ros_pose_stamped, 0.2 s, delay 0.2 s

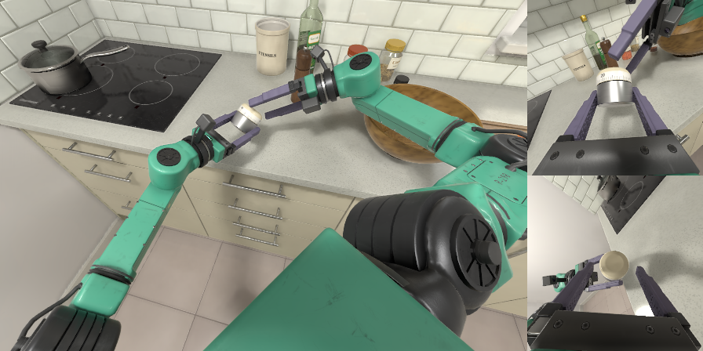R 453 -363 1045, 66 61 -43, 8 -63 -77, 80. L 474 -322 1011, 19 -96 -20, -96 -14 -22, 61. Camera 108 -53 1394, 44 -40 -80, -67 -74 0
right_pose: {position: {x: 0.4535, y: -0.3633, z: 1.0446}, orientation: {x: -0.838, y: 0.121, z: -0.335, w: 0.414}}
right_gripper: {position: 0.0800}
left_pose: {position: {x: 0.4743, y: -0.3215, z: 1.0109}, orientation: {x: 0.539, y: -0.557, z: 0.531, w: 0.342}}
left_gripper: {position: 0.0609}

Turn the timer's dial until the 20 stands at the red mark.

right_pose: {position: {x: 0.4689, y: -0.3489, z: 1.0344}, orientation: {x: -0.837, y: 0.121, z: -0.336, w: 0.414}}
left_pose: {position: {x: 0.4742, y: -0.3215, z: 1.0114}, orientation: {x: 0.539, y: -0.557, z: 0.531, w: 0.342}}
left_gripper: {position: 0.0509}
